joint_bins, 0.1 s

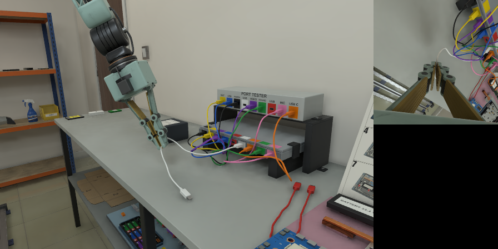R joints 16 25 131 -72 14 13, 638 -258 101, 25 -31 -92, 59 -70 40, 2. Torso joints 22. Camera 268 -917 343, 56 79 -25, 81 -59 -4

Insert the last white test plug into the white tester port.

127 129 131 102 128 153 0 128
